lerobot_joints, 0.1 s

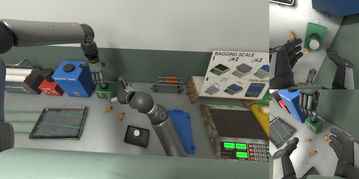R joints 1 -2 -35 130 -29 -79 113, 451 112 1033, 58 54 -62, 68 -73 0, 89, tips 0 -55 145, 23 53 147, 0 53 146, -23 53 147. L joints 106 32 -125 81 -66 17 -33, 609 265 972, 0 1 -100, 99 15 0, 71, tips 0 44 145, 23 -42 147, 0 -44 147, -23 -41 147. Torso joints 799. Base. Head 3 54. Camera 128 5 1516, 58 3 -81, 5 -100 0
{"right_j1.pos": 1.2, "right_j2.pos": -2.0, "right_j3.pos": -35.3, "right_j4.pos": 129.5, "right_j5.pos": -28.6, "right_j6.pos": -78.5, "right_j7.pos": 112.8, "right_grip.pos": 71, "right_thumb_x.pos": 0.0, "right_thumb_y.pos": -54.6, "right_thumb_z.pos": 144.9, "right_index_x.pos": 23.0, "right_index_y.pos": 52.6, "right_index_z.pos": 146.6, "right_middle_x.pos": 0.0, "right_middle_y.pos": 52.5, "right_middle_z.pos": 146.4, "right_ring_x.pos": -23.0, "right_ring_y.pos": 52.6, "right_ring_z.pos": 146.5, "left_j1.pos": 105.9, "left_j2.pos": 32.0, "left_j3.pos": -124.6, "left_j4.pos": 81.3, "left_j5.pos": -66.4, "left_j6.pos": 16.7, "left_j7.pos": -32.6, "left_grip.pos": 56, "left_thumb_x.pos": 0.0, "left_thumb_y.pos": 44.3, "left_thumb_z.pos": 145.1, "left_index_x.pos": 23.0, "left_index_y.pos": -42.0, "left_index_z.pos": 146.5, "left_middle_x.pos": 0.0, "left_middle_y.pos": -44.5, "left_middle_z.pos": 147.0, "left_ring_x.pos": -23.0, "left_ring_y.pos": -40.8, "left_ring_z.pos": 146.9, "t1.pos": 799.1, "forward.pos": 0.0, "left.pos": 0.0, "turn_left.pos": 0.0, "pan.pos": 3.0, "tilt.pos": 54.0}

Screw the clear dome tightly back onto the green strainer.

{"right_j1.pos": 1.4, "right_j2.pos": -1.8, "right_j3.pos": -35.5, "right_j4.pos": 129.6, "right_j5.pos": -28.4, "right_j6.pos": -78.6, "right_j7.pos": 113.0, "right_grip.pos": 72, "right_thumb_x.pos": 0.0, "right_thumb_y.pos": -54.7, "right_thumb_z.pos": 144.8, "right_index_x.pos": 23.0, "right_index_y.pos": 53.2, "right_index_z.pos": 146.5, "right_middle_x.pos": 0.0, "right_middle_y.pos": 52.6, "right_middle_z.pos": 146.3, "right_ring_x.pos": -23.0, "right_ring_y.pos": 52.7, "right_ring_z.pos": 146.4, "left_j1.pos": 111.8, "left_j2.pos": 39.5, "left_j3.pos": -122.6, "left_j4.pos": 94.7, "left_j5.pos": -67.4, "left_j6.pos": 9.1, "left_j7.pos": -27.7, "left_grip.pos": 58, "left_thumb_x.pos": 0.0, "left_thumb_y.pos": 47.4, "left_thumb_z.pos": 145.1, "left_index_x.pos": 23.0, "left_index_y.pos": -44.0, "left_index_z.pos": 146.5, "left_middle_x.pos": 0.0, "left_middle_y.pos": -47.5, "left_middle_z.pos": 147.0, "left_ring_x.pos": -23.0, "left_ring_y.pos": -43.8, "left_ring_z.pos": 146.9, "t1.pos": 799.0, "forward.pos": 0.0, "left.pos": 0.1, "turn_left.pos": 0.0, "pan.pos": 3.1, "tilt.pos": 54.0}
